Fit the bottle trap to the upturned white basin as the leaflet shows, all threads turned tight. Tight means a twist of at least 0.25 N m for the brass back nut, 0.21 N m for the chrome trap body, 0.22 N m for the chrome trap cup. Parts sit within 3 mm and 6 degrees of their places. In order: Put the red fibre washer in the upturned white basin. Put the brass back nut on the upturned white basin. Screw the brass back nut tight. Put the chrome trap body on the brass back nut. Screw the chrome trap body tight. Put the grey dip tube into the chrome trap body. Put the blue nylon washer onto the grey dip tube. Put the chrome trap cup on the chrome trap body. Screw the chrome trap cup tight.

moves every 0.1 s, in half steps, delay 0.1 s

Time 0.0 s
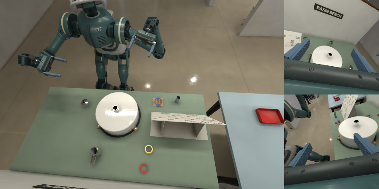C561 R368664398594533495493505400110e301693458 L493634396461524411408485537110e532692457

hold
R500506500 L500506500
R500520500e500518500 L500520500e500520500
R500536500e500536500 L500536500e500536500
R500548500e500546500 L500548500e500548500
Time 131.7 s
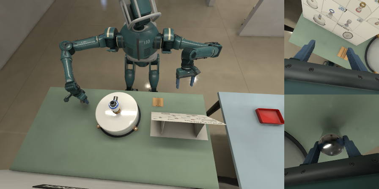C561 R378735373500600500415500552058e363662444 L564682368506591460401500484083e620662426

R554404486500484500500
R554404486502484501500e513462480
R554404486502484501500
R554404486500482500500
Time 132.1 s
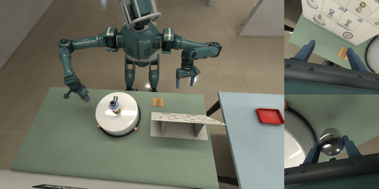C561 R389715370500600500409500542058e364656442 L564682368506591460401500484083e620662426

R554406486500482500500
R557408485501484498500
R562414483501482498500
R566424483500480500500e536454463
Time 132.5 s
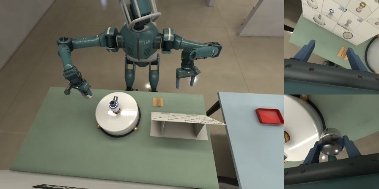C561 R401695367500600500405500531058e368649436 L564682368506591460401500484083e620662426

R574440480500478500500
R584452477500476500500
R594468475500472500500
R599480473500470500500
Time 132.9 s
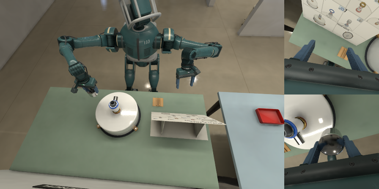C561 R417683363500600500401500514058e377640428 L564682368506591460401500484083e620662426

R594488475500472500500
R581492478500476500500
R559496484500482500500
R534498491500488500500
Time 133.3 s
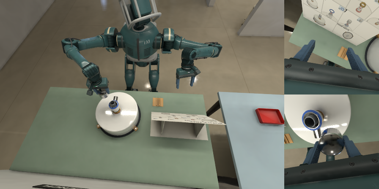C561 R435681358500600500400500495058e388637417 L564682368506591460401500484083e620662426

R515498496
hold
hold
hold
R508502491
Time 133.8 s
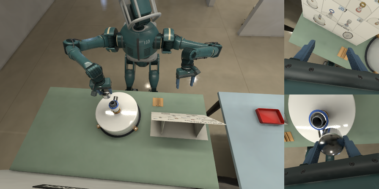C561 R438680357500600500400500491058e391636414 L564682368506591460401500484083e620662426

R518504477
R528506464
R534506456498500499500
R533512458
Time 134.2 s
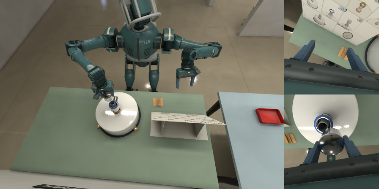C561 R443681352500600501400500491058e396637411 L564682368506591460401500484083e620662426

R526520465
R515530480
R505538493
R500536500e494508499
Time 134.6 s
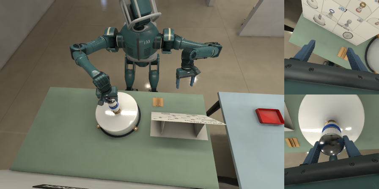C561 R447686346500600500400500491058e402639406 L564682367506591460401500484083e620662426

R499528502
R500518500
R500514500
R500510500
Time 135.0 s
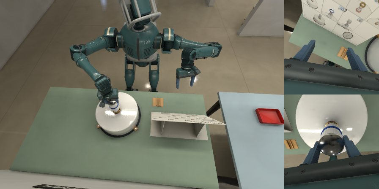C561 R447692346500600500400500491058e401640406 L564682368506591460401500484083e620662426

R500508500
hold
hold
R500506500500514500500
R500502500500534500500
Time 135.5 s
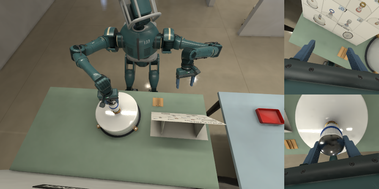C561 R447692346500600500400500492058e401641406 L564682368506591460401500484083e620662426

R500502500500562500500
R500502500500584500500
R500502500500594500500
R500500500500596500500
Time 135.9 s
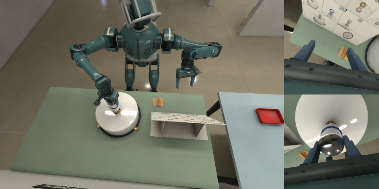C561 R447692346500600500408500539058e402640406 L564682368506591460401500484083e620662426

R499500502500598500500e507482505
R499500502501598498500
R499500502501598498500
R499500502500598500500
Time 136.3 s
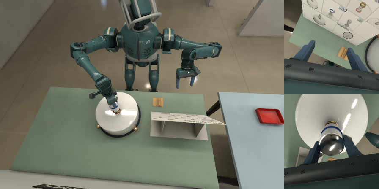C561 R448692346500600500455500589058e403637407 L564682367506591460401500484083e620662426

R499502502498596499500
R499502502498596499500
R499502502498598499500
R498502504498590499500e506482507
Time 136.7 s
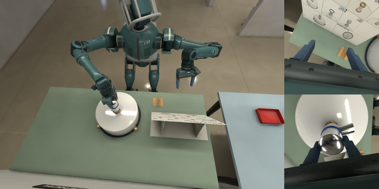C561 R448692346500600501522500597058e404634407 L564682367506591460401500484083e620662426

R498500504498558499500
hold
hold
R500500504500500500500
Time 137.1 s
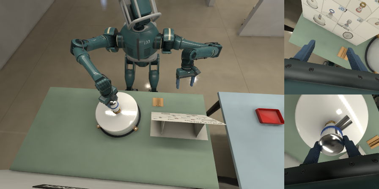C561 R448692346500600500554500584058e405632408 L564682367506592460401500484083e620662426

hold
hold
R498502504500498500513
hold
R498500504
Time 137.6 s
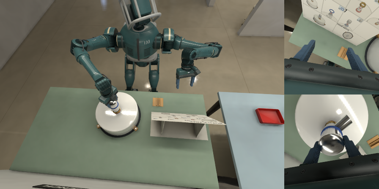C561 R447692346500600501555499584060e405632408 L564682367506591460401500484083e620662426

hold
R502498501500492500500
R500500500500454500500
R500500500500412500500
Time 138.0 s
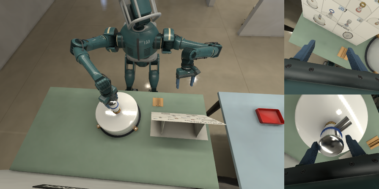C561 R447692346500600500553500585071e405632408 L564682368506591460401500484083e620662426

R500500500500392500500
R500500500500388500500
R500500500499386502500
R501500498499384502500
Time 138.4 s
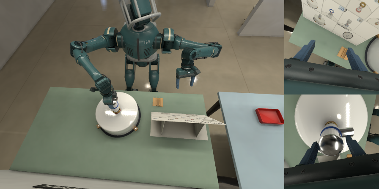C561 R447692346500600501486499599071e403636407 L564682368506591460401500484083e620662426

R500500500500386500500
R500500500500386500500e494510498
R498500499500386500500
R500500500500386500500
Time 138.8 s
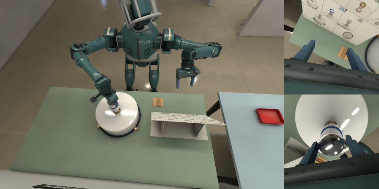C561 R447692346500600500417500556071e402639406 L564682367506591460401500484083e620662426

R500502500500386500500
R500502500499386502500
R500500500499386502500
R500500500500386500500
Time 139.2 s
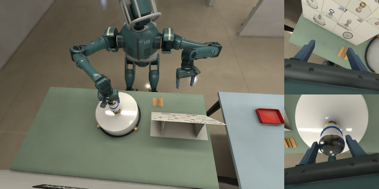C561 R447692346500600500403500478071e401642405 L564682368506591460401500484083e620662426

R500500500500388500500e499506497
R500500500500386500500
R500498500500386500500
R500500500499384502500
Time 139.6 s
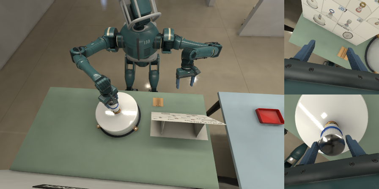C561 R447692346500600500449500414071e401644405 L564682368506591460401500484083e620662426

R500500500499386502500
R500500500501384503500
R500500500502388501500
R500502500502386501500
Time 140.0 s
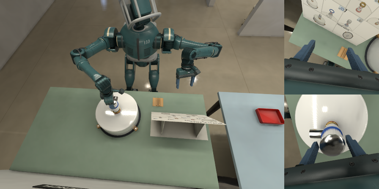C561 R447692346500600500529500404071e400647404 L564682368506591460401500484083e620662426

R498500499500386500500e498504499
R500500500500386500500
R500500500500386500500
R500500500500386500500
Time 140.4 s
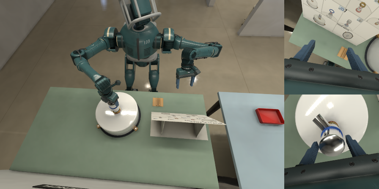C561 R447692346500600500590500456071e400648404 L564682368506591460401500484083e620662426

R500500500499388502500
R500500500499392502500
R500500500502430501500
R500500500500474500500
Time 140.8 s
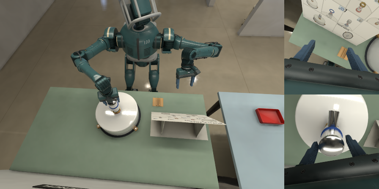C561 R447692346500600500594500535071e400650403 L564682368506591460401500484083e620662426

R500500500500496500500
R500500500500500500460
R500500500500500500460
R500500500500500500460
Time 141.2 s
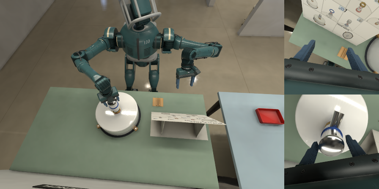C561 R447692346500600500589500546069e400651403 L564682368506591460401500484083e620662426

R500500500500500500460
R502500501500500500490
R502500501500500500490
R502500501500508500490
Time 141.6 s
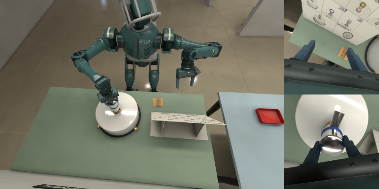C561 R447692346500600500589500546058e400651403 L564682368506591460401500484083e620662426

R502500501500546500500
R502500501500588500500e500488504
R502500501500610500500
R500500500500614500500
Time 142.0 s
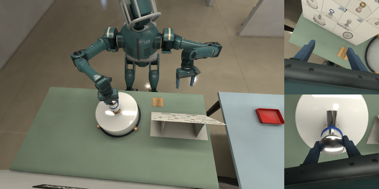C561 R447692346500600500600500506058e400650403 L564682368506591460401500484083e620662426

R500500500501614498500
R500500500498616499500
R500500500498614499500
R499500502499614497500e498486506
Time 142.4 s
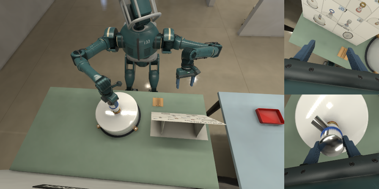C561 R447692346499600500572501431058e400648403 L564682367506591460401500484083e620662426

R499500502499614497500
R499500502499614497500
R499500502498614499500
R499500502498614499500
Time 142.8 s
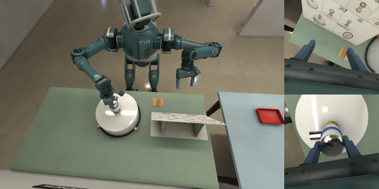C561 R447692346500600501498501400058e401646404 L564682367506591460401500484083e620662426

R498500504498614499500
R498500504498614499500e499482506
R498500504498614499500
R498500504500616500500
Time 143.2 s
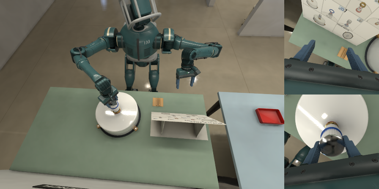C561 R447692346500600501426501433058e401644405 L564682367506591460401500484083e620662426

R498500504500614500500
R500500504500616500500
R500500504500614500500
R500500504500614500500
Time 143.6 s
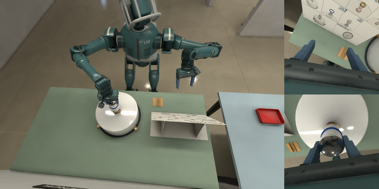C561 R447692346500600500400500509058e401641405 L564682367506591460401500484083e620662426

R500500504500614500500
R502500505500614500500e506480507
R502500505500614500500
R502500505501614498500
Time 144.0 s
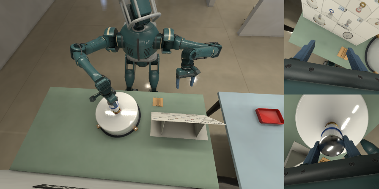C561 R447692346500600500439500579058e402638406 L564682367506591460401500484083e620662426

R502500505501614498500
R503500503501614498500
R503500503501614498500
R503500503498608499500e508478506
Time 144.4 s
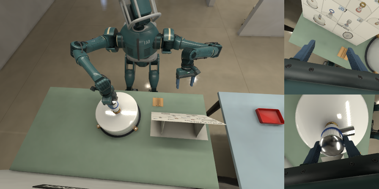C561 R447693346500600500516500599058e404635407 L564682367506591460401500484083e620662426

R503500503498570499500
hold
hold
hold
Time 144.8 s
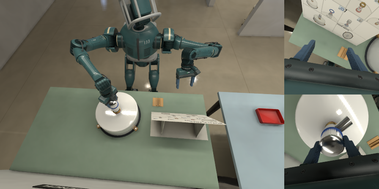C561 R447693346500600500555500584058e405633408 L564682367506591460401500484083e620662426

R502500501500500500513
hold
hold
R500500500498498499500
R500500500498474499500
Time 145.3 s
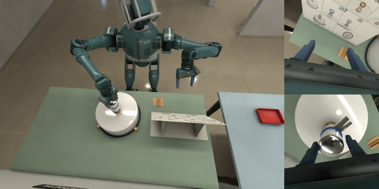C561 R447693346500600501555500584071e405633408 L564682368506591460401500484083e620662426

R500500500500430500500
R500502500502398501500
R500500500500386500500
R500500500500388500500
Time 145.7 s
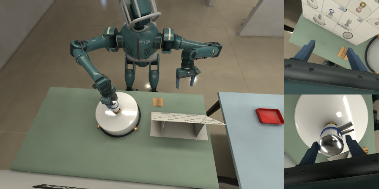C561 R447693346500600500515500599071e404635407 L564682368506591460401500484083e620662426

R500500500499386502500
R500502500499386502500
R500500500500386500500e496510498
R500500500500386500500
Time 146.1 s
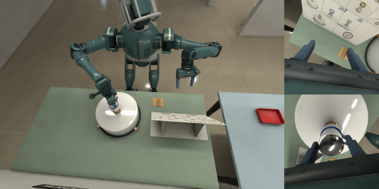C561 R447693346500600500438500579071e402638406 L564682368506591460401500484083e620662426

R500498500500386500500
R500500500500386500500
R500500500500386500500
R500502500499384502500
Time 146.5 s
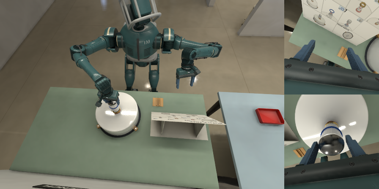C561 R447692346500600500400500509071e401641406 L564682368506591460401500484083e620662426

R500500500499386502500
R500500500500386500500e499506497
R500500500500386500500
R500500500500386500500
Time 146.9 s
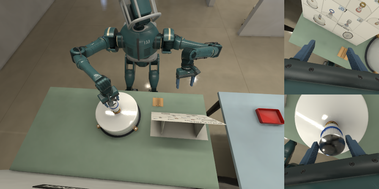C561 R447693346500600500426500433071e401644405 L564682368506591460401500484083e620662426

R500500500500386500500
R498500499499384502500
R500500500499386502500
R500500500502386501500
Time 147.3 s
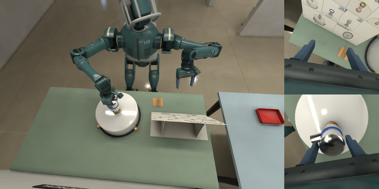C561 R447692346500600500499500400071e400646404 L564682368506591460401500484083e620662426

R500500500502388501500
R500500500500386500500e497504501
R500500500499384502500
R500500500499386502500
